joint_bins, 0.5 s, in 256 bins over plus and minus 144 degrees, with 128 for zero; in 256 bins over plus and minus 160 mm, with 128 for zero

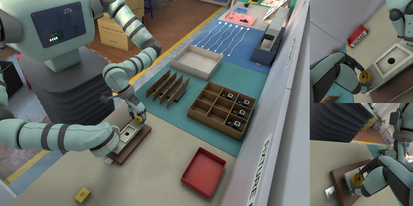R joints 57 34 -48 72 130 -106 -53, 477 -112 68, 0 0 -100, -57 82 0, 20, tips 13 16 104, 12 62 105, 6 36 59. L joints 53 23 -62 104 60 -125 131, 459 25 68, 0 0 -100, -97 -24 0, 20, tips 10 -17 104, 14 -62 106, 5 -36 59. Torso joints 275. Base. Camera 817 -309 657, -45 55 -71, 75 66 3

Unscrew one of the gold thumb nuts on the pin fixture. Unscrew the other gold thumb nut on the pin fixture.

117 136 131 151 92 158 174 65 128 128 128 128 128 128 127 129 129 134 143 121 129 130 180 63 64 128 128 128 127 127 128 128 128 129 128 128 128 128
